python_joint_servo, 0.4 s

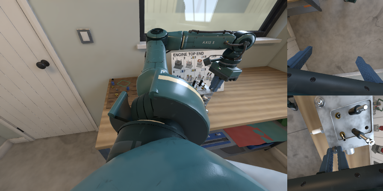R joints 141 72 36 102 -104 -91 -21, -209 -544 175, 0 0 -100, 34 -94 0, 12. L joints 114 18 -99 80 -68 92 -119, 488 53 224, 0 0 -100, 0 100 0, 110. Torso joints 368. Base. Head -77 40. Camera 47 -83 456, 17 -75 -64, -98 -22 0
right.servo_j([2.454, 1.252, 0.632, 1.775, -1.823, -1.593, -0.359])
right.gripper.move(0.012)
left.servo_j([1.986, 0.313, -1.729, 1.401, -1.179, 1.614, -2.076])
left.gripper.move(0.110)
torso.move(0.368)
base.move(0.000, 0.000, 0.000)
head.move(-1.351, 0.697)

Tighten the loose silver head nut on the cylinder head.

right.servo_j([2.387, 1.277, 0.669, 1.777, -1.794, -1.634, 0.470])
right.gripper.move(0.000)
left.servo_j([1.985, 0.312, -1.729, 1.398, -1.179, 1.615, -2.078])
base.move(0.000, 0.000, 0.001)
head.move(-1.348, 0.697)
